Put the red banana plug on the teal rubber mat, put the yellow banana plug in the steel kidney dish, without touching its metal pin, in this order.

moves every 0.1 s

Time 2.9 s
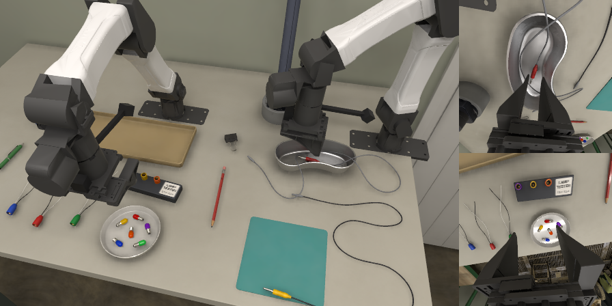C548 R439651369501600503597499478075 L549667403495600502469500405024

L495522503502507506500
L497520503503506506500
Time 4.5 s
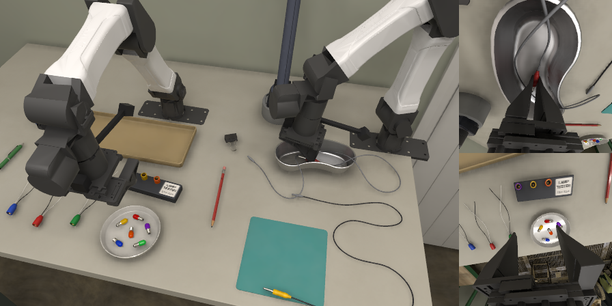C548 R439651369501600503597499478075 L547676404488599506461500408009

L497464501
L497457500
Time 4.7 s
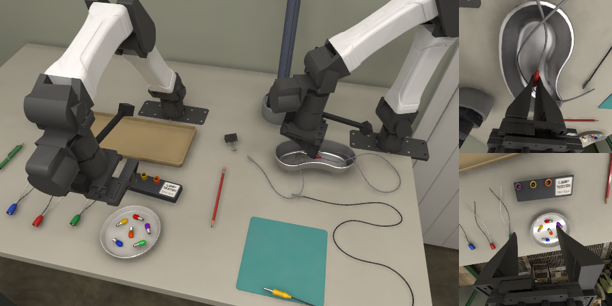C548 R439651369501600503597499478075 L547670404488599506460501408009

L499460500
L500468501
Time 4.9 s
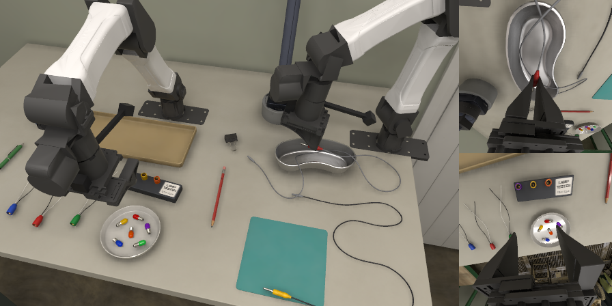C548 R439651369501600503597499478075 L547662403487599506461500408009

L500481501
hold
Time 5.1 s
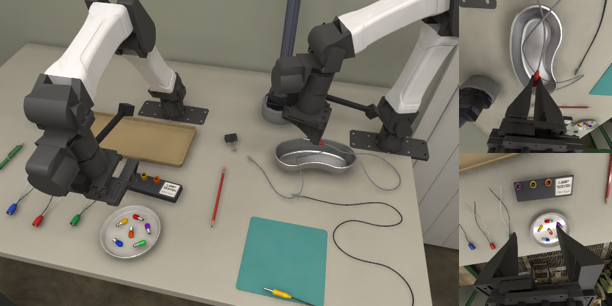C548 R439651369501600503597499478075 L547659403488599506461500408009

L499494501
hold
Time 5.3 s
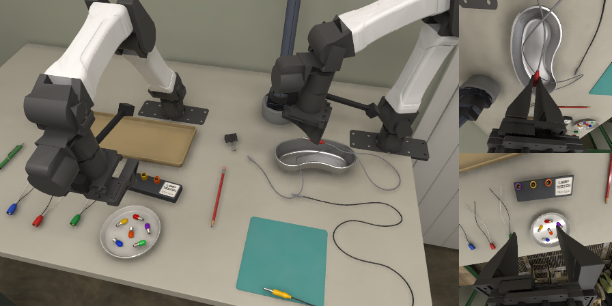C548 R439651369501600503597499478075 L548658403488599506461501408009

hold
hold
L495490492500499502500
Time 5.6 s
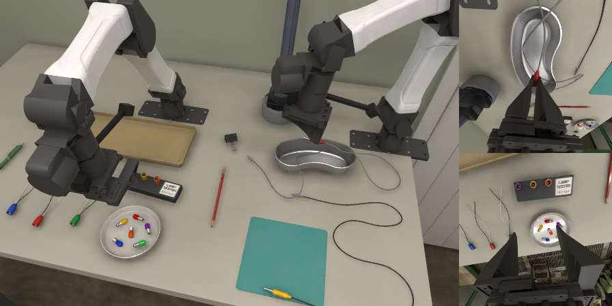C548 R439651369501600503597499478075 L548658403488599506461501408009

L490485482500497501500
L485483467500496501500
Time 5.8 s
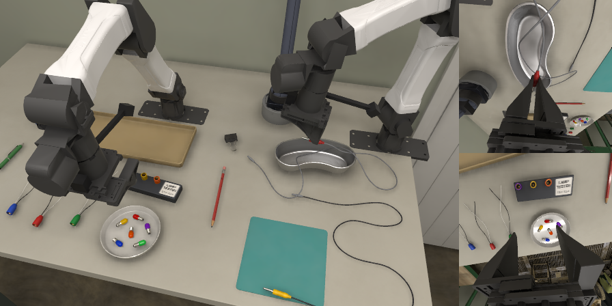C548 R439651369501600503597499478075 L545655399487599505463499407009

L482486457501496500500
L482489448501495499500
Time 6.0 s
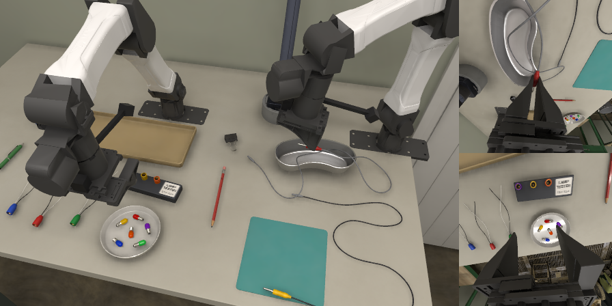C548 R439651369501600503597499478075 L543653393486599504465499406009

L481492443501494499500
L481497441501493500500
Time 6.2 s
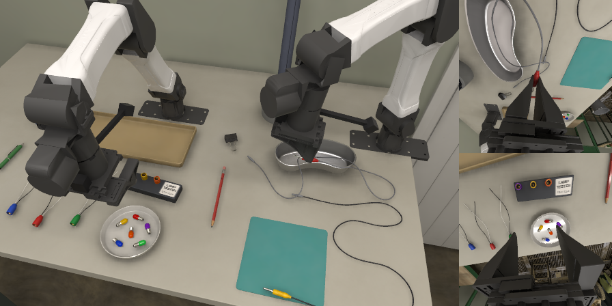C548 R439651369501600503597499478075 L539651382487599504468499405009

L481501441501493500500
L482504442501493499500
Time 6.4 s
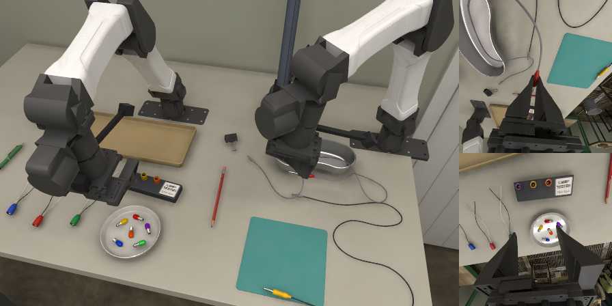C548 R439651369501600503597499478075 L535651368486599503474499403009

L483507443501494499500
L483515445501494499500
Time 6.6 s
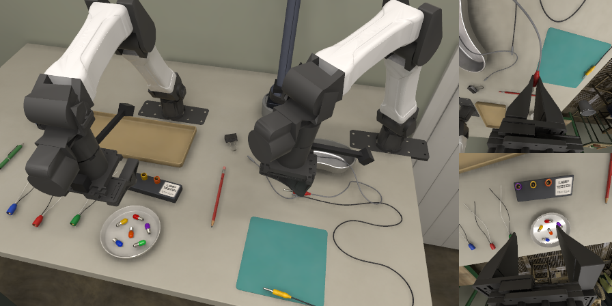C548 R439651369501600503597499478075 L531653357486599502478499402009

L484524449501494499500
L488537459501494499500
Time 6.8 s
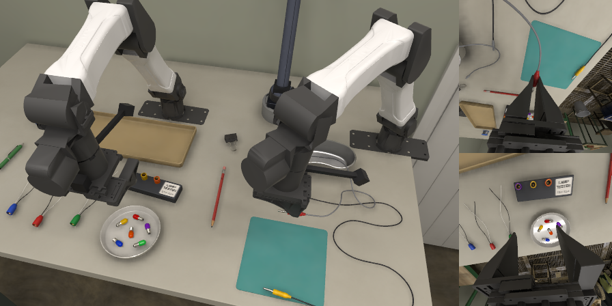C548 R439651369501600503597499478075 L528657348486599501482499402009

L492546470501494499500
L496545483501494500500
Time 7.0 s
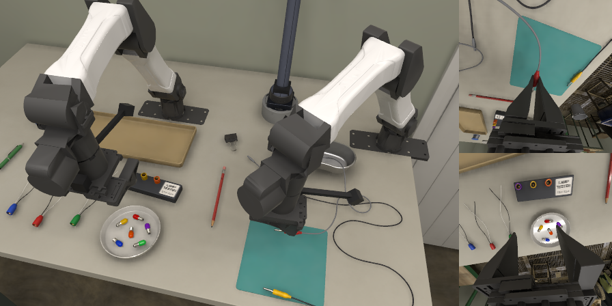C548 R439651369501600503597499478075 L527664344487599501485499401009

L498539491501495500500
L502531497501496499500
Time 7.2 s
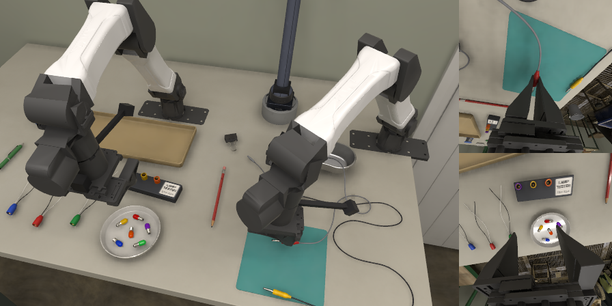C548 R439651369501600503597499478075 L526671342486599500488498401009

L503526499501497499500
L503521500
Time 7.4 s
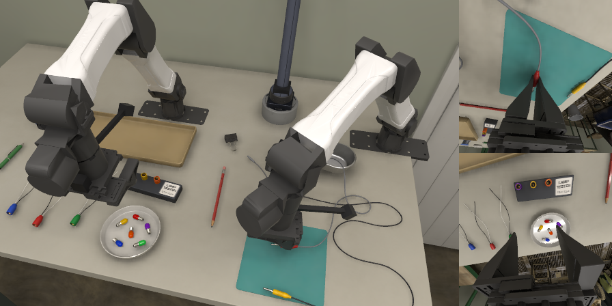C548 R439651369501600503597499478075 L526673341485599500489498401009

L503517500
hold
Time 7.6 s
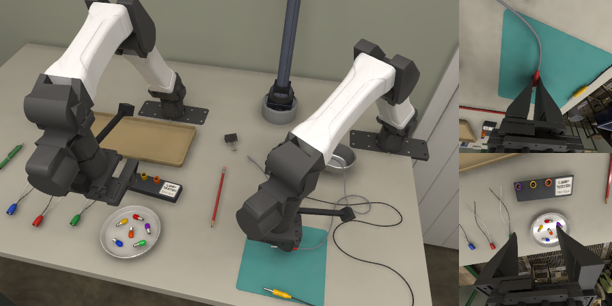C548 R439651369501600503597499478075 L526676341486599500489498401009

L503509500
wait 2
L503508500501498499517
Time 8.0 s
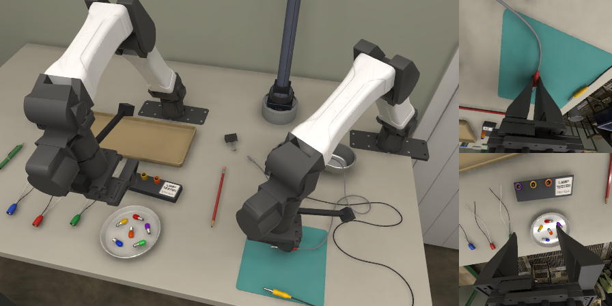C548 R439651369501600503597499478075 L526676342486599500489498401009

hold
hold
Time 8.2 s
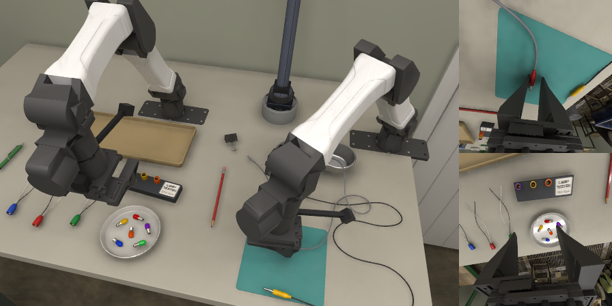C548 R439651369501600503597499478075 L526676340485599498490496401026

hold
hold
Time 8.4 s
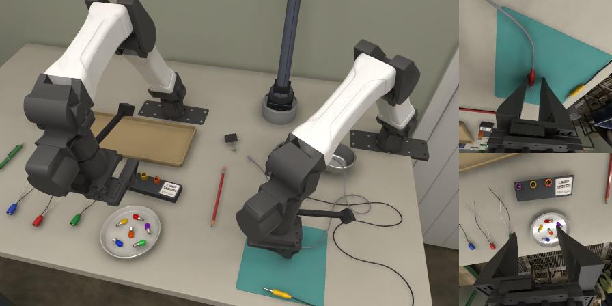C548 R439651369501600503597499478075 L526676340485599498490496401026

hold
hold
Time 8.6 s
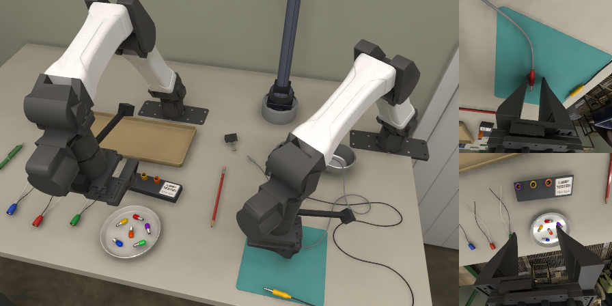C548 R439651369501600503597499478075 L526676340485599498490496401026

hold
hold
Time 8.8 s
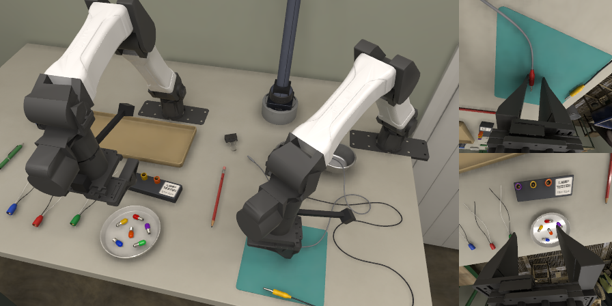C548 R439651369501600503597499478075 L526676340485599498490496401026

hold
L504499505
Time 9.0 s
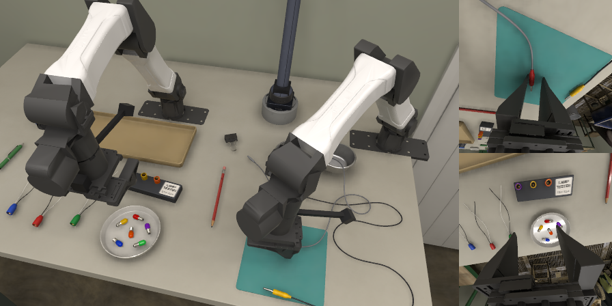C548 R439651369501600503597499478075 L526676340485599498490496401026

L504489504503500498500
L501474499502503498500
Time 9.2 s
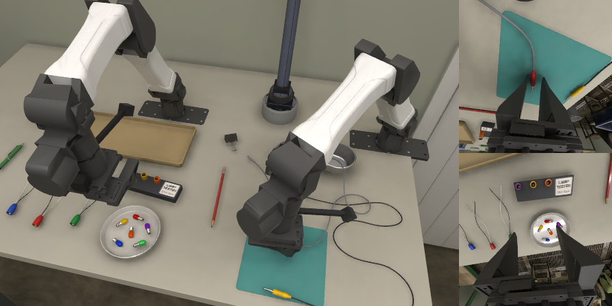C548 R439651369501600503597499478075 L527674341487599499490498401026

L496463489499505500500
L490465473497507501500
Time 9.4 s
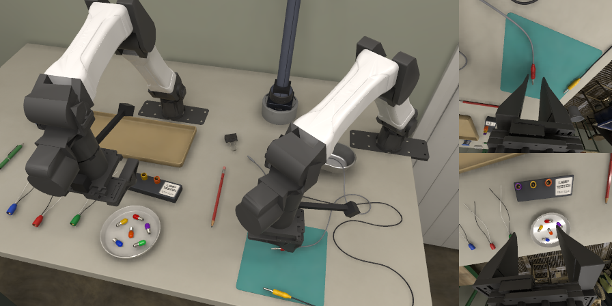C548 R439651369501600503597499478075 L526668340487599499487497401026

L487477460496508500500
L488496454495508499500
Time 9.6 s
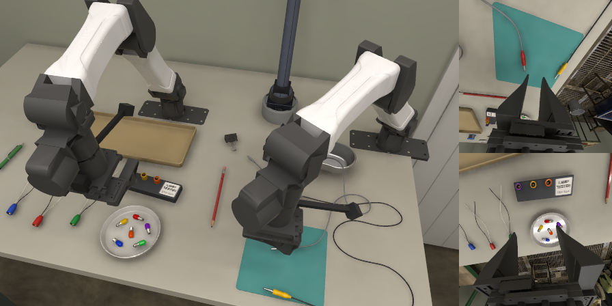C548 R439651369501600503597499478075 L523661332485599496482493402026

L491509456494509499500
L496517466495509497500
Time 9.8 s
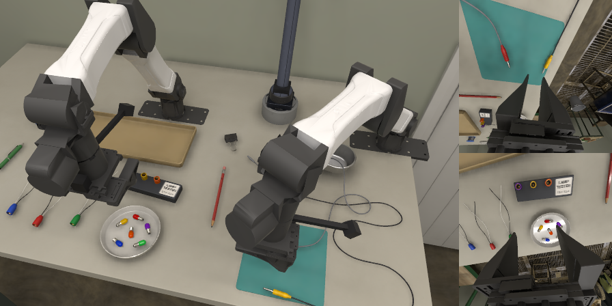C548 R439651369501600503597499478075 L520661324484598492477489403026

L498518476496509496500
L502518487498507495500
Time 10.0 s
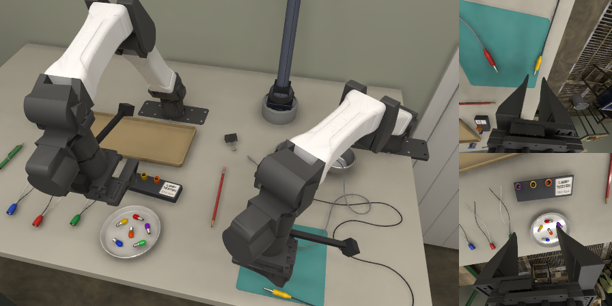C548 R439651369501600503597499478075 L519663320484598490472486405026

L504516494498506496500
L503511496498504497500
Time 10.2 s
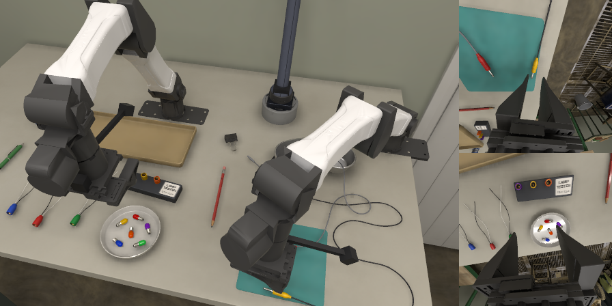C548 R439651369501600503597499478075 L519666318486599490467486407026

L504508497499503498500
L503501497
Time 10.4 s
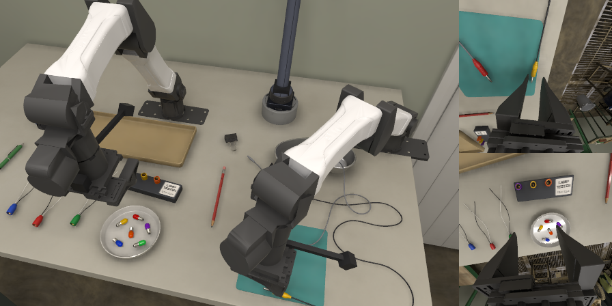C548 R439651369501600503597499478075 L520669318488599490465486407026

hold
hold
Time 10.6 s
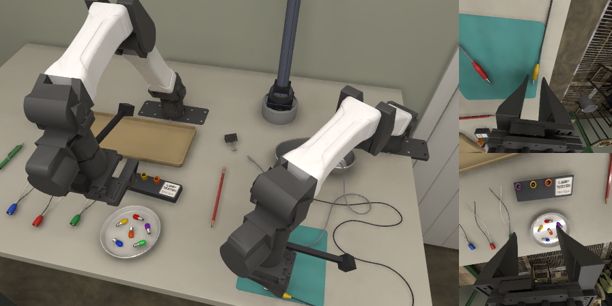C548 R439651369501600503597499478075 L520671318489599491464487408026

hold
hold
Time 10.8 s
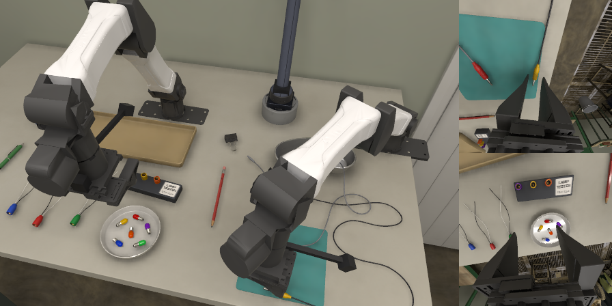C548 R439651369501600503597499478075 L520671318489599491464487408026

hold
hold
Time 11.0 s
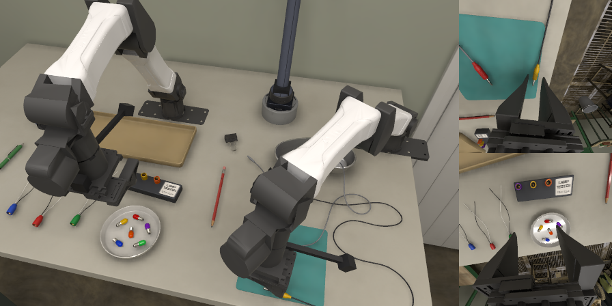C548 R439651369501600503597499478075 L520671318489599491464487408026

hold
hold
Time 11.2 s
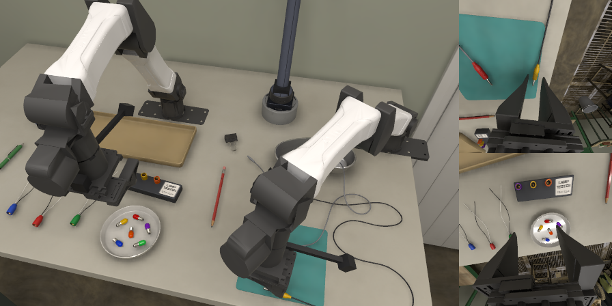C548 R439651369501600503597499478075 L520671318489599491464487408026

hold
hold
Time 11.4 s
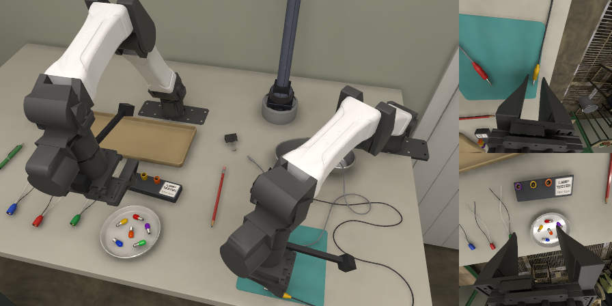C548 R439651369501600503597499478075 L520671318489599491464487408026

hold
L501501497498500500500
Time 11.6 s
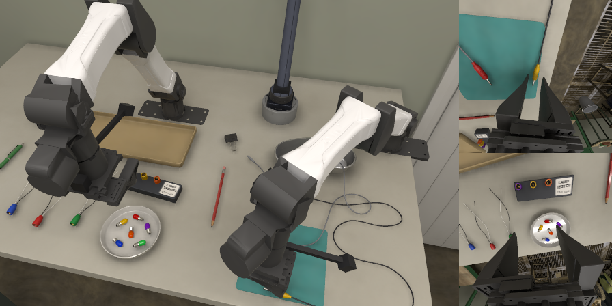C548 R439651369501600503597499478075 L520671318489599491464487408026

L501509497499500499500
L502512497499500498500
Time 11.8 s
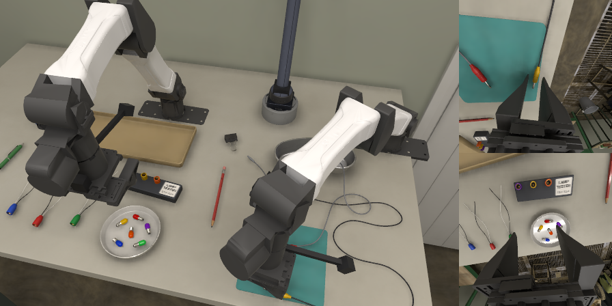C548 R439651369501600503597499478075 L520674318490599491464488407026

L501510497500500498500
L503512498
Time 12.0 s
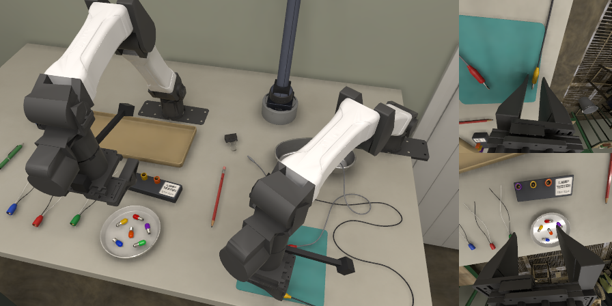C548 R439651369501600503597499478075 L520674318490599491464487408026

L501513499
L501512499
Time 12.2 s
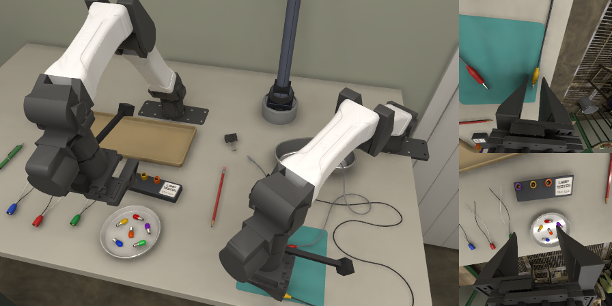C548 R439651369501600503597499478075 L520674317490599491464487408026

hold
hold
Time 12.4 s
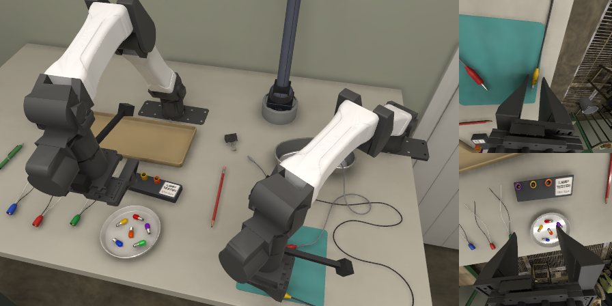C548 R439651369501600503597499478075 L520675318490599491464488408026

L503509500500500498474
hold
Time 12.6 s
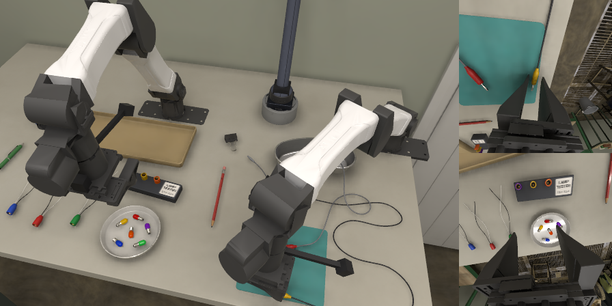C548 R439651369501600503597499478075 L520675318490599491464488408024

L503507499
L502505500501500498500
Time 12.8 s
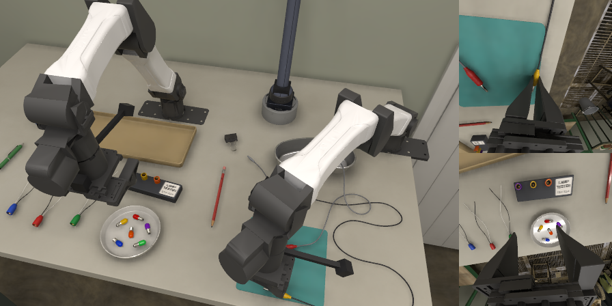C548 R439651369501600503597499478075 L520675318490599491464488408009

L502504500
L502502499
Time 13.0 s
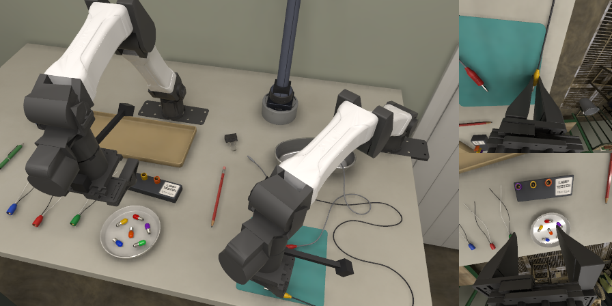C548 R439651369501600503597499478075 L520675318491599491464488408009

L502497499
L502490499500500499500
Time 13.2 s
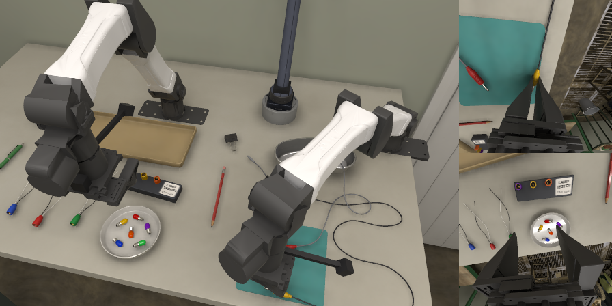C548 R439651369501600503597499478075 L520674318491599491464488407009

L500483500499501500500
L500479499497500501500
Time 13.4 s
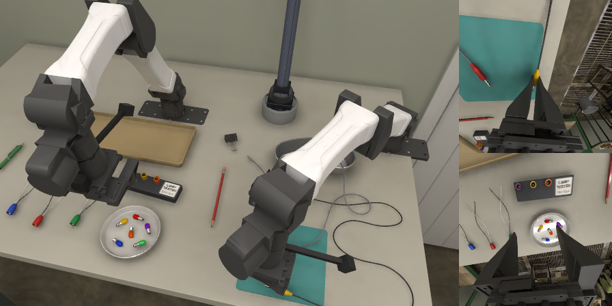C548 R439651369501600503597499478075 L520671318490599490464487408009

L502482499497500501500
L502480499497500501500
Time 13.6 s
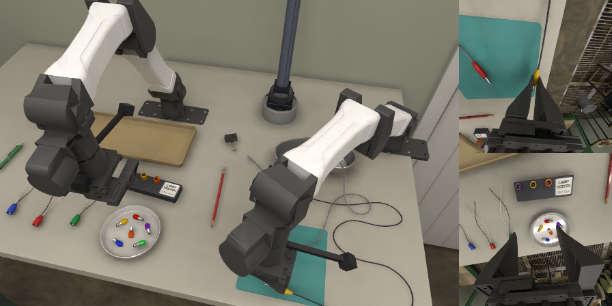C548 R439651369501600503597499478075 L520669318490599490464487408009

L501480499
hold
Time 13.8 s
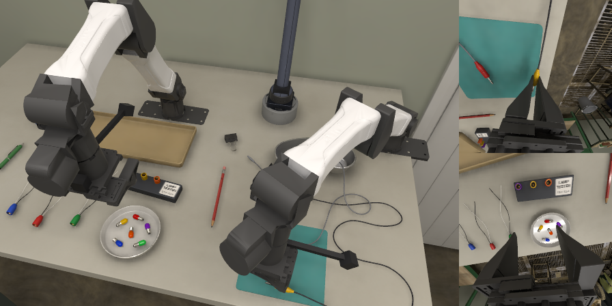C548 R439651369501600503597499478075 L520669318490599490464487408009

hold
hold
